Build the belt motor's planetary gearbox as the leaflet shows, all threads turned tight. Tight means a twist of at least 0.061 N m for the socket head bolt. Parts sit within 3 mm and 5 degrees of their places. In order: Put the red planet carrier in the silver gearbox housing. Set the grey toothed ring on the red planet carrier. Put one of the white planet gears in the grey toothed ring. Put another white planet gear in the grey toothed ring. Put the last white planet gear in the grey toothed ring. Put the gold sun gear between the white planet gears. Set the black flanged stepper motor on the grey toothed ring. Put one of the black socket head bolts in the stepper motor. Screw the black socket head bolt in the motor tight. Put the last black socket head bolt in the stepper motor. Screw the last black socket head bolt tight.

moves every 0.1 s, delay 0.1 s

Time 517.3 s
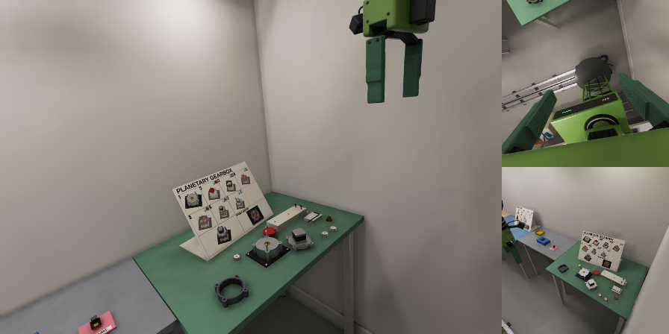C515 R562508353500600500582500557104e603355292

hold
R498499502
R495498506
R488495512501499501500
R481492520502499502500
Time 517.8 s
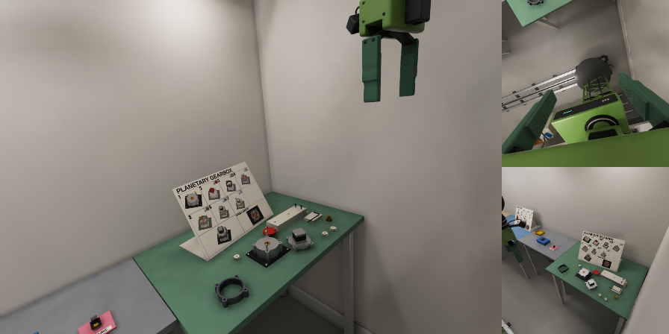C515 R559507355500600500582500557104e602355293

R473487528503499502500
R465484536504498503500
R459481539505497503500
R458480539505497504500
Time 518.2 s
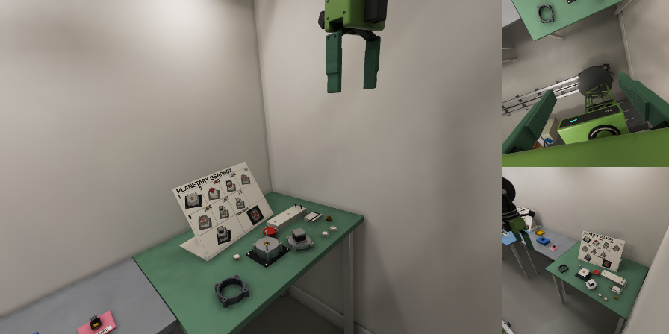C515 R545500370496600506580500560104e597356299

R457480538504498504500
R457479538504498504500
R456478536505497504500
R455478534505497504500
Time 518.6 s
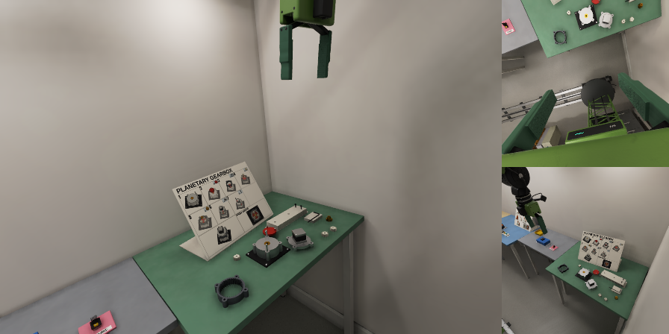C515 R529492384492599510578500562104e591357305

R454477533505497504500
R454477533505498504500
R459478528504498504500
R466482522503498504500
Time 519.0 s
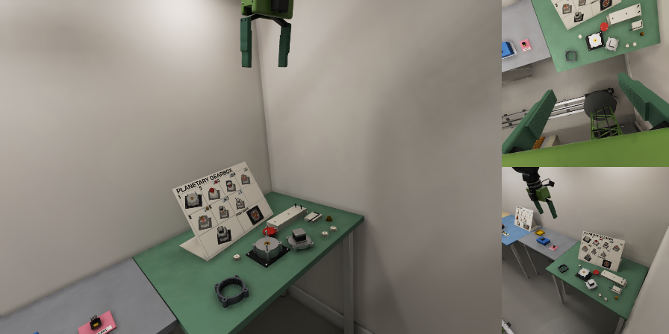C515 R510482398486598516576500565104e584359312

R475487516503498503500
R484492509
R492495504
hold
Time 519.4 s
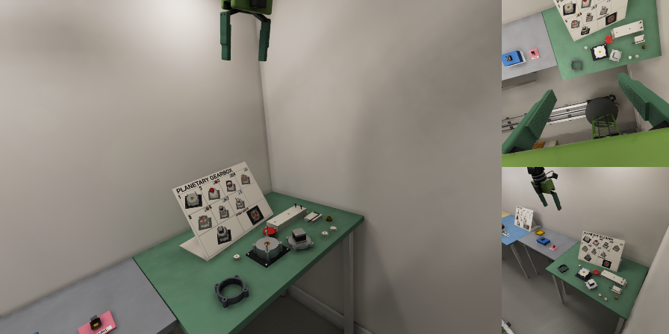C515 R500477404483597519575500567104e579360316

R500500500
R500500500
hold
B500500494
R500500500 B500500479
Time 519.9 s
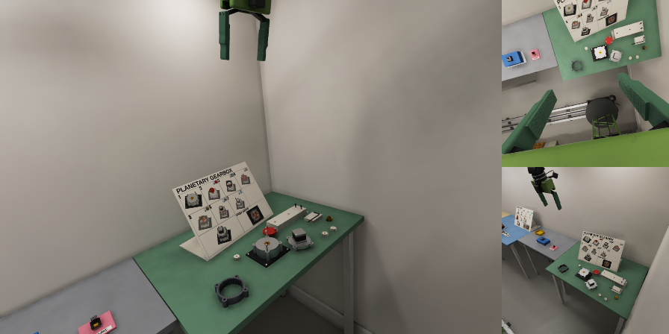C515 R500477404483597519575500567104e579360317

B500500461
B500500450
B500500450
B500500461
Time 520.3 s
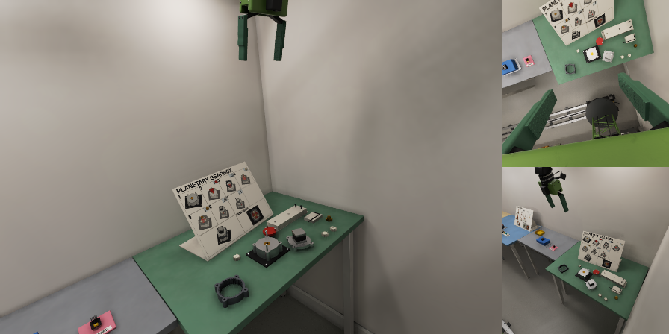C515 R514477415485597521581500559104e583360320

B500500479
hold
hold
hold
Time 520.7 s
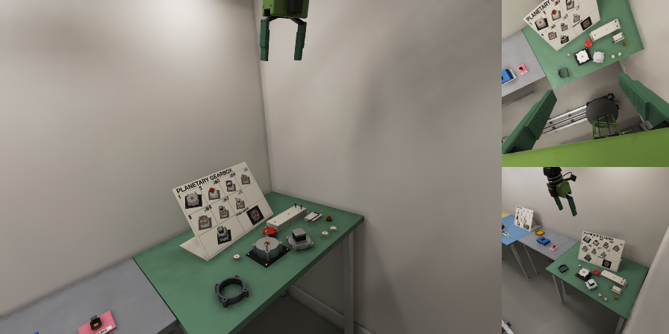C515 R525477423486597522585500553104e587360323

hold
hold
R500501500
R500504500e500504500
R500509500e500509500
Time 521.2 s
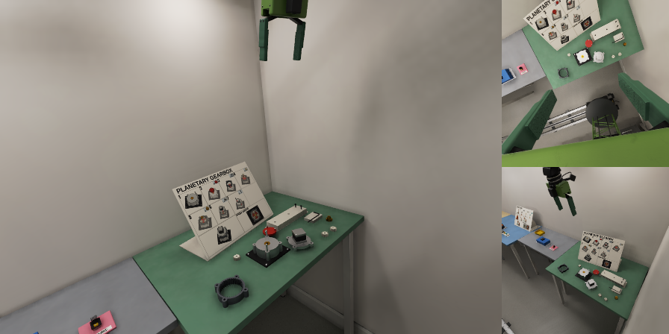C515 R524477422486597522585500553104e587361323

R500513500e500513500
R500516500e500516500
R500519500e500519500
R500522500e500521501
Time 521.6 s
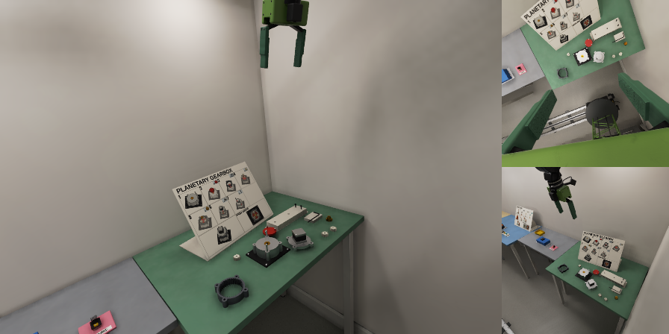C515 R524483422486597522585500553104e587368323

R500526500e499522502
R500525500e499522502
R500522500e500521500
R500519500e500521499
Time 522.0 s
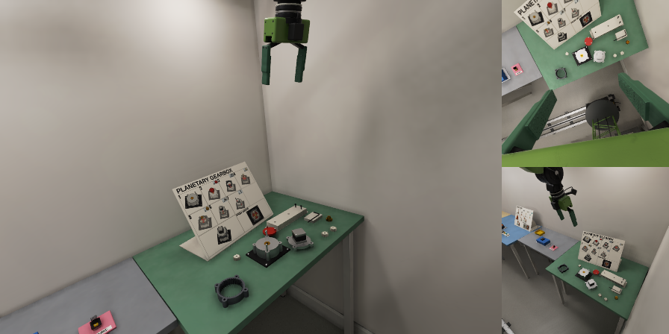C515 R524494423486597522585500553104e587377323

R500521500e500521500
R500521500e500521500
R500521500e500521500
R500521500e500521500
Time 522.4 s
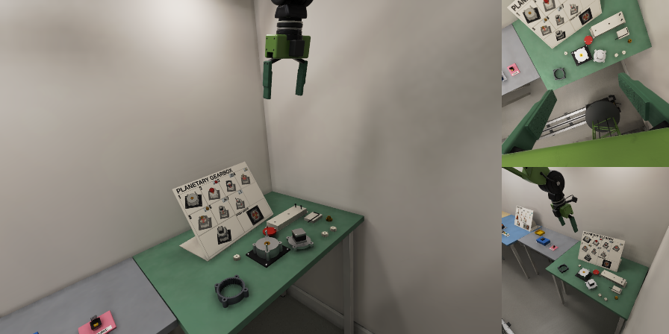C515 R524502422486597522585500553104e587384323

R500521500e500521500
R500520500e500521500
R500521500e500521500
R500521500e500521500
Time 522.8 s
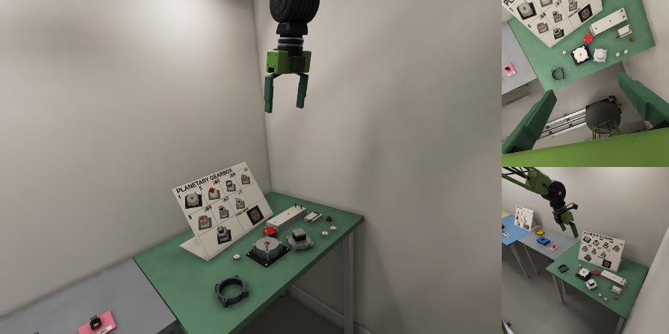C515 R524510422486597522585500553104e587393323

R500520500e500521500
R500521500e500521500
R500521500e500521500
R500520500e500521500
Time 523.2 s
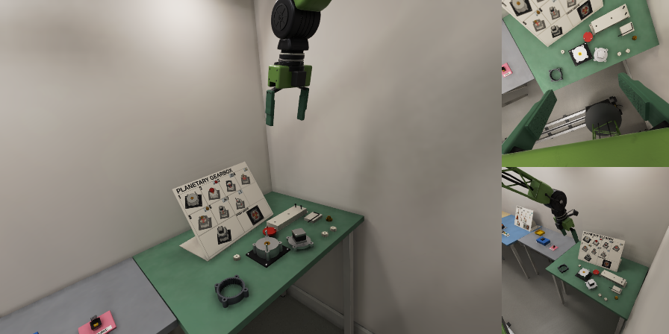C515 R524521423486597522585500553104e586404323

R500520500e500521500
R500523500e500521501
R500522500e500521500
R500520500e500521500
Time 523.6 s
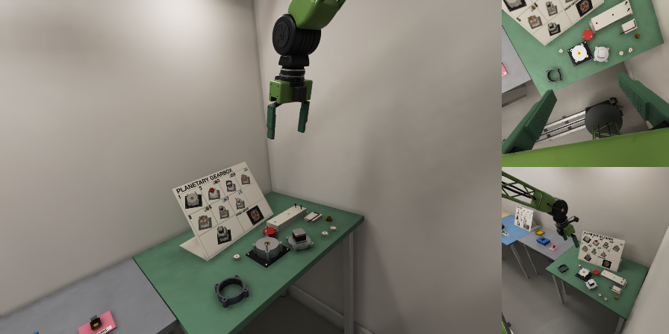C515 R524530422486597522585500553104e586413323

R500520500e500521500
R500521500e500521500
R500520500e500521500
R500521500e500521500
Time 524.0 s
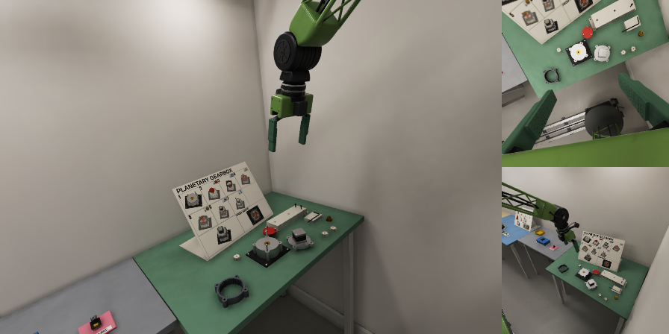C515 R524539422486597522585500553104e587422323

R500521500e500521500
R500521500e500521500
R500520500e500521500
R500521500e500521500
